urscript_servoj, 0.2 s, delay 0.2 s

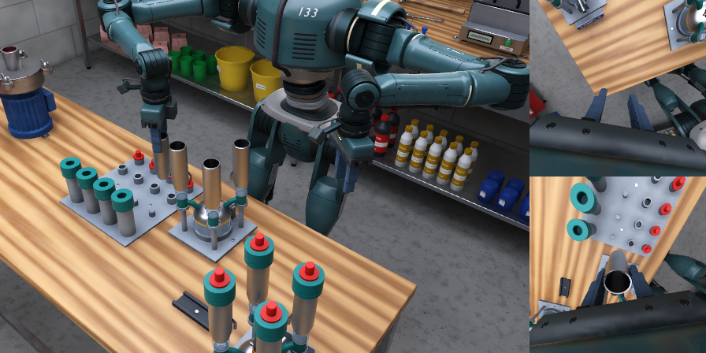R joints 83 40 -88 108 -96 90 -52, 430 -145 240, 0 -1 -100, -86 -50 0, 42. L joints 108 77 -104 124 -84 91 -171, 357 322 306, 0 0 -100, -62 -79 0, 38. Torso joints 474. Base. Camera 1140 658 949, -65 -45 -61, -59 81 4
servoj([1.4538, 0.7014, -1.5417, 1.8860, -1.6751, 1.5621, -0.9157]) # right
rq_move(159) # right
servoj([1.8905, 1.3420, -1.8116, 2.1638, -1.4730, 1.5904, -2.9929]) # left
rq_move(167) # left
set_torso([0.474])
set_base([0.000, 0.000, 0.0000])

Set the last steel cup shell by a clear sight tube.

servoj([1.4978, 0.6793, -1.5205, 1.9416, -1.6219, 1.5969, -0.5451]) # right
rq_move(181) # right
servoj([1.8905, 1.3431, -1.8116, 2.1644, -1.4733, 1.5902, -2.9932]) # left
